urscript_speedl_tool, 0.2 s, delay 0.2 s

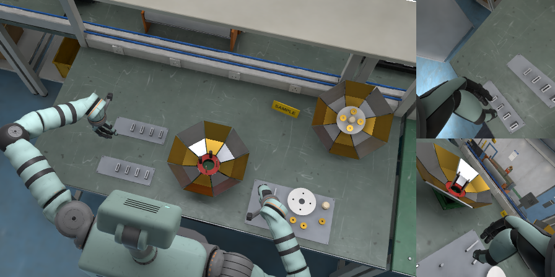R 176 1586 470, -1 100 2, -4 -2 100, 25, tips 12 21 105, 18 58 105, 3 58 106. L -383 1501 698, 57 80 -17, 81 -59 -7, 16, tips 13 -25 105, 20 -54 105, 6 -54 106. Base. Camera 1718, -1 91 41, 100 1 0

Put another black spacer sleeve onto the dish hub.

speedl(in_tool([-0.088, -0.095, 0.071, 0.03, -0.02, 0.07]), a=5) # right
rq_move(178) # right
set_thumb([0.000, 0.000, 0.000]) # right
set_index([0.000, 0.000, 0.000]) # right
set_middle([0.000, 0.000, 0.000]) # right
speedl(in_tool([0.000, 0.000, 0.000, 0.00, 0.00, 0.00]), a=5) # left
rq_move(202) # left
set_thumb([0.000, 0.000, 0.000]) # left
set_index([0.000, 0.000, 0.000]) # left
set_middle([0.000, 0.000, 0.000]) # left
set_base([0.000, 0.000, 0.00])
